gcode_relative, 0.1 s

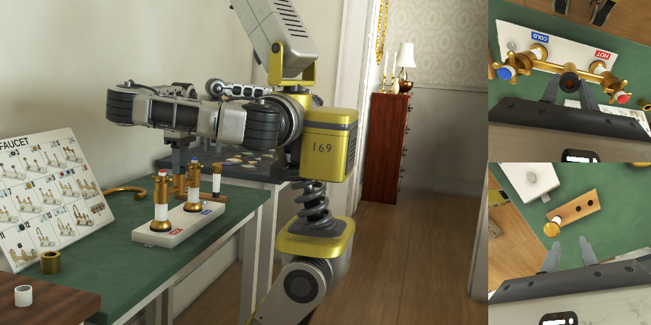R 391 -346 182, 0 0 -100, 98 -19 0, 35. L 350 -16 180, 0 0 -100, -3 100 0, 35. Base. Camera -290 1269 502, 32 -92 -20, -94 -34 6

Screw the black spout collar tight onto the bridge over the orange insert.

T2 G91 G1 X0.0 Y0.0 Z0.0 A0.0 B0.0 C0.0 S58.8
